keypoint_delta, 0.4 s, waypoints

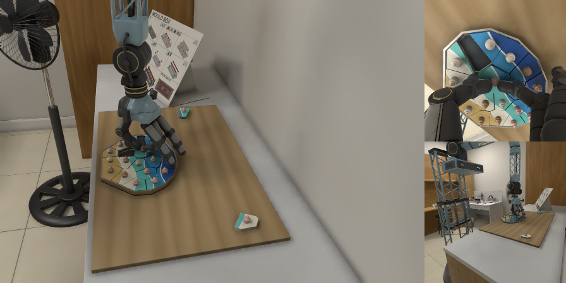R -169 577 832, 5 100 -3, 93 -5 -37, 8, tips 0 -18 158, 30 112 167, 0 14 160, -30 111 168. Base. Camera 615, 3 54 84, 100 -6 0

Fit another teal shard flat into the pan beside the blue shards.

R501503499505499499497500502t500501499i500499501m500498499r500500500 B500500500
